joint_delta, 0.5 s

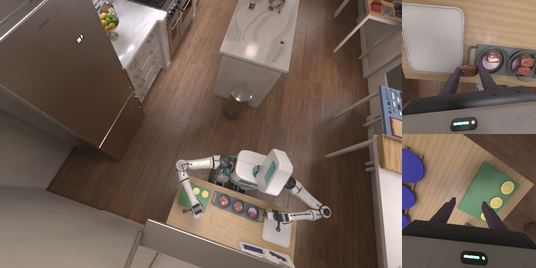R joints 96 70 -98 113 -89 87 -67, 410 -340 213, 0 0 -100, -94 -33 0, 80. L joints 71 70 -76 141 82 -93 81, 293 253 187, 0 1 -100, 19 -98 -1, 53. Torso joints 378. Base. Camera 397 -417 1704, -38 -4 -92, -28 96 8

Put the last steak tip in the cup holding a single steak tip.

L509283482484485447552497
